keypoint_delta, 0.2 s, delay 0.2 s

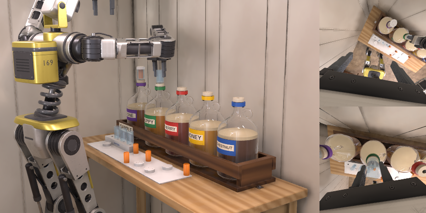R -2 221 2057, 4 100 7, 83 0 -56, 37. L -280 -82 2163, -1 100 0, 77 0 -64, 110. Base. Camera 589, 0 18 98, 100 1 0

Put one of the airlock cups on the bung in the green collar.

R500500500488499508512499492 B500500500
